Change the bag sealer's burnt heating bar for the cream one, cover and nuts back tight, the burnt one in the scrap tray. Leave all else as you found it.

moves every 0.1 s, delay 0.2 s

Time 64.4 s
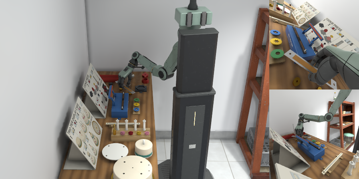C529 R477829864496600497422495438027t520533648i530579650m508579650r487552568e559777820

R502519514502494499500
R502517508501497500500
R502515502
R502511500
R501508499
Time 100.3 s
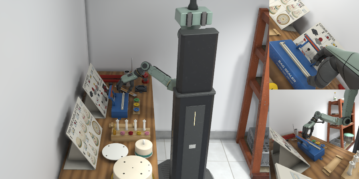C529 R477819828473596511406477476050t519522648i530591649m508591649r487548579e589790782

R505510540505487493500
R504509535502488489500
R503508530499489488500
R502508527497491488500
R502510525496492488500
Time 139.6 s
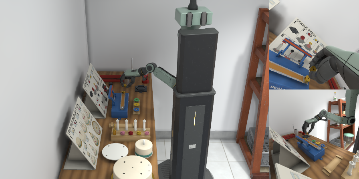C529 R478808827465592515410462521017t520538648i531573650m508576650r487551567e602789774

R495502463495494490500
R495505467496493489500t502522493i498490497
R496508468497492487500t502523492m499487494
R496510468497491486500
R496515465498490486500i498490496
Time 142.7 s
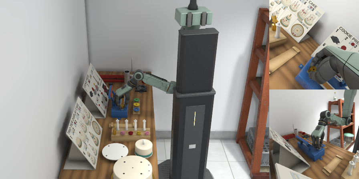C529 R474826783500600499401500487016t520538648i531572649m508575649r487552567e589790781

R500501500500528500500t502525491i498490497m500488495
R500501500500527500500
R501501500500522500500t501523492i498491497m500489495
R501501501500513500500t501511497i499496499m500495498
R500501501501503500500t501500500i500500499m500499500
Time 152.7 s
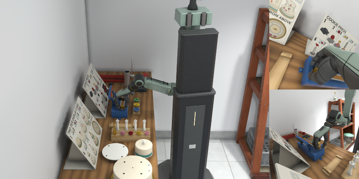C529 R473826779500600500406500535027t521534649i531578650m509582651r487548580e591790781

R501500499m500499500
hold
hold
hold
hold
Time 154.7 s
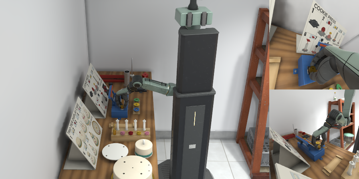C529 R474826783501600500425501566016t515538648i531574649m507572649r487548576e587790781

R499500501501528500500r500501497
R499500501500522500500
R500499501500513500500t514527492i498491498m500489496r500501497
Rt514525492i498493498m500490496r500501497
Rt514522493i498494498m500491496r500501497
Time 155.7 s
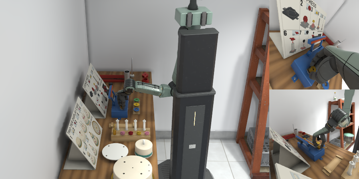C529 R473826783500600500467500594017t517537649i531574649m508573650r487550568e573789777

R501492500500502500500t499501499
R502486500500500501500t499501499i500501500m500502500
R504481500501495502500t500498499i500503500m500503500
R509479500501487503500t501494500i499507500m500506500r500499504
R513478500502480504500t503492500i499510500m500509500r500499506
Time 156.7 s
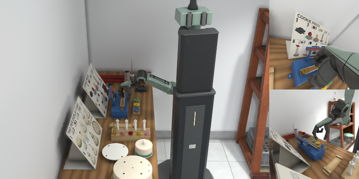C529 R480809783490599502431491572046t519524648i531590649m508589650r487548578e588790781

R509492501501487504500r500500501
R505496500501493502500
hold
R501501500
hold
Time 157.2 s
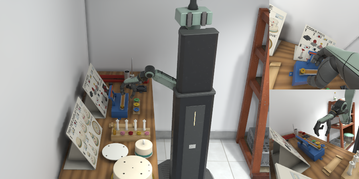C529 R483803783483598501415485551049t519522648i531591650m508590650r487548580e602790783

hold
hold
hold
hold
hold
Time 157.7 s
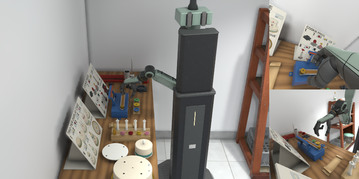C529 R483804783483598501416485551049t519522648i531591650m508590650r487548580e602790783

hold
hold
hold
hold
hold
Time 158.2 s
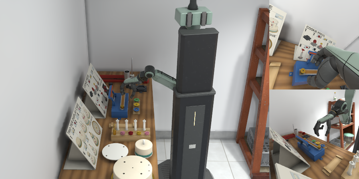C529 R483804783483599501416485552049t519522648i531591650m508590650r487548580e602790783

hold
hold
hold
hold
hold
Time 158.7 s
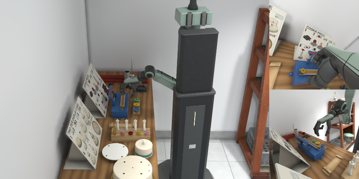C529 R483804783483599501416485552049t519522648i531591650m508590650r487548580e602790783

done
